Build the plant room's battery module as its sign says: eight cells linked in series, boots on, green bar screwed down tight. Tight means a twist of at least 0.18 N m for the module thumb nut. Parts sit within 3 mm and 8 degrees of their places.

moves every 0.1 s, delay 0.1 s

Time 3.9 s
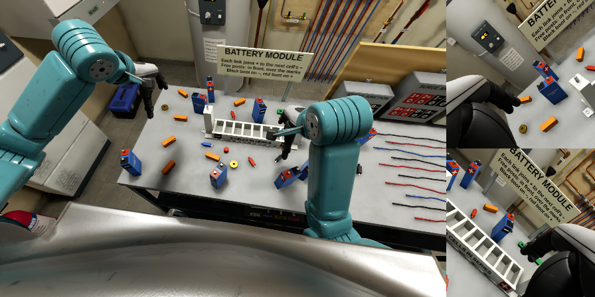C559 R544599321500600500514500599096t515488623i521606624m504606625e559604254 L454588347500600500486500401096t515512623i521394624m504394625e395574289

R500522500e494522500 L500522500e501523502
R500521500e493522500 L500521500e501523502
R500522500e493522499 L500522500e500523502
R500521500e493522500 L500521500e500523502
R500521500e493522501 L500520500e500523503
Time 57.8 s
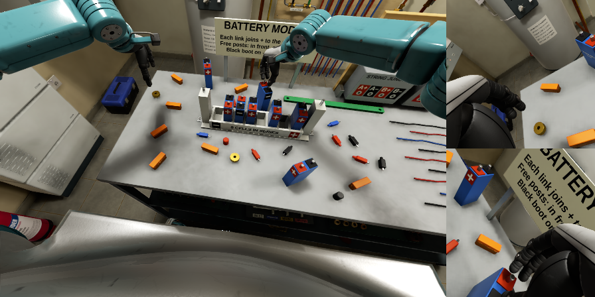C559 R541599382501600500475501597023t516529624i524567625m506567625e584534298 L443585374500600500519500402078t515500625i524406626m506407625e392539300

Ri500496500m500495500
Ri500496500m500495500
Rt499503500i500496500m500495500
Rt499503500i500496500m500495500
Rt500503500i500496500m500495500
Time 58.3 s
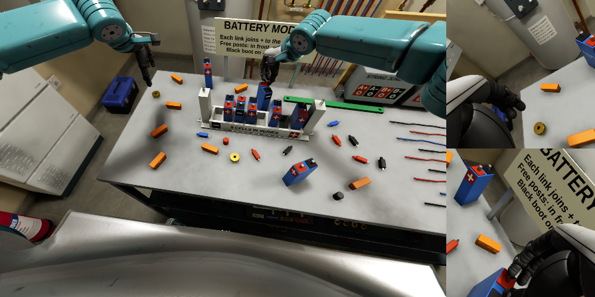C559 R541599382501600500475501597013t516533624i524562625m506561625e584534298 L443585374500600500519500402078t515500625i524406626m506407625e392539300

Rt500501500i500498500m500498500
R500497500t500492500i500507500m500509500
R500492500t500486500i500514500m500515500
R500489500t500481500i500518500m500519500
R500489500t500481500i500519500m500519500
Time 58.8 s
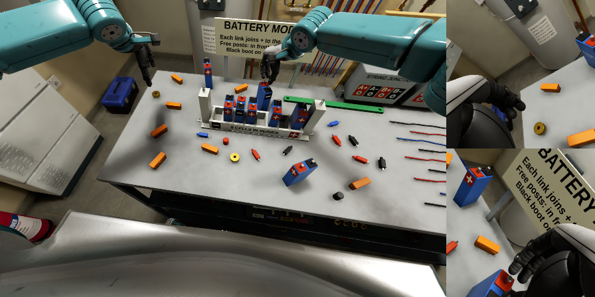C559 R541597382501600500475501597026t515527624i524568625m506568625e584533298 L443585374500600500519500402078t515500625i524406626m506407625e392539300

R500492500t500481500i500518500m500519500
Rt500482500i500517500m500517500
hold
hold
hold
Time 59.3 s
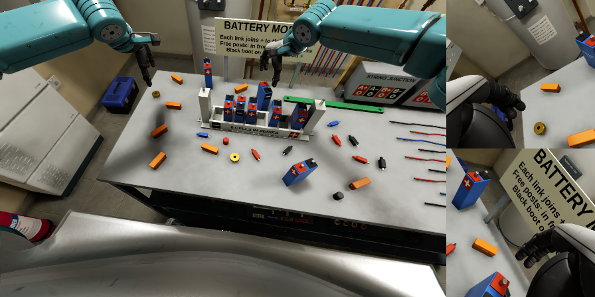C559 R541594382501600500475501597074t515502624i524592625m507592626e585532298 L443585374500600500519500402078t515500625i524406626m506407625e392539300

hold
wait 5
R499508500501500501500
R499516500
R500524500
R500527500t500503500i500497500m500497500
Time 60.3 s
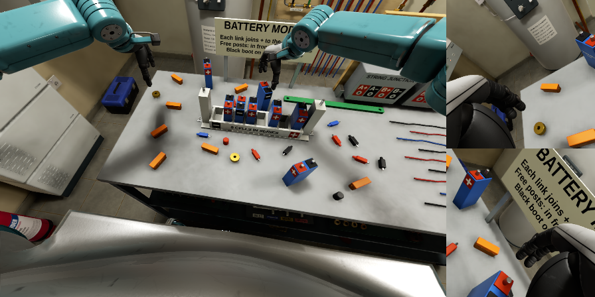C559 R541596382500600500475500597078t515500624i524593625m507593625e585534298 L443585374500600500519500402078t515500625i524406626m506407625e392539300

R500526500t500505500i500495500m500495500
R500523500t500505500i500495500
R500518500t500505500i500495500m500495500
R500513500t500505500i500495500m500495500
R500508500t500505500i500495500m500495500e497501501
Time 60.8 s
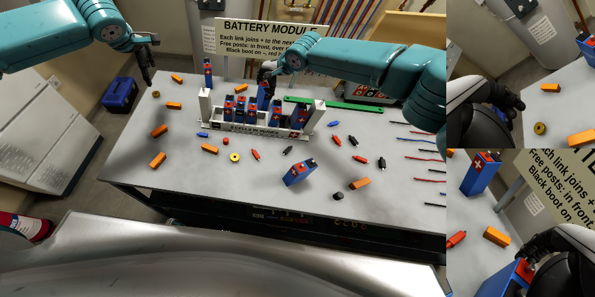C559 R541610382500600500475500597068t515505624i524588625m506588625e583541298 L443585374500600500519500402078t515500625i524406626m506407625e392539300

Rt500505500i500495500m500495500
Rt500505500i500495500m500495500
Rt500501500i500499500m500499500
Rt500509500i499496500m500496499
R500498500t501518498i499492499m500492498
R500493500t501525497i499488499m500488497
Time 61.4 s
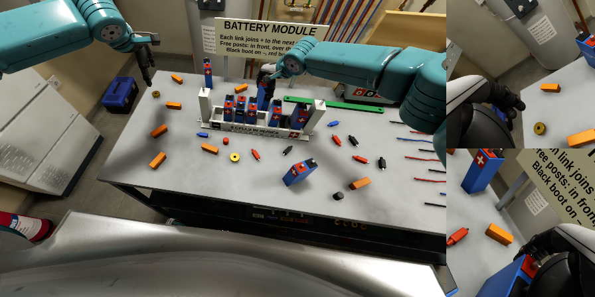C559 R541612382500600500475500597058t515509624i524583625m506583625e582541299 L443585374500600500519500402078t515500625i524406626m506407625e392539300

R500485500
R500474500t501525496i499486498m499487497
R500469500
R499470500t502525496
R500478500i499487499
